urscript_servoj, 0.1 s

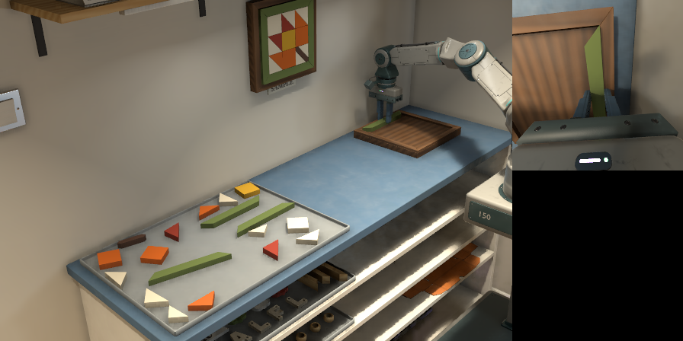R joints -52 -72 -129 47 -49 77 88, -182 -653 43, 1 1 -100, 0 -100 -1, 25. Torso joints 441. Base. Camera 1596 622 918, -60 -66 -44, -73 69 -5
servoj([-0.9101, -1.2596, -2.2582, 0.8267, -0.8512, 1.3384, 1.5306])
rq_move(198)
set_torso([0.441])
set_base([0.000, 0.000, 0.0000])

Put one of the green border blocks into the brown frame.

servoj([-0.9107, -1.2615, -2.2588, 0.8256, -0.8516, 1.3375, 1.5302])
rq_move(163)
set_base([0.000, 0.000, 0.0001])
